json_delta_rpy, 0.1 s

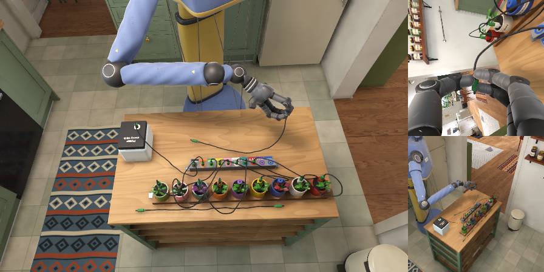R 821 -157 1151, 81 41 -42, -40 -13 -91, 1, tips 0 -14 160, 15 5 159, -15 13 160. Base. Camera 1198 -736 2071, -45 23 -87, 52 85 -4

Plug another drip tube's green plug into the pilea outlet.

{"arm": {"position": {"x": 8.9, "y": 0.8, "z": -21.8}, "rotation": {"roll": -7.7, "pitch": 0.1, "yaw": -1.5}}}
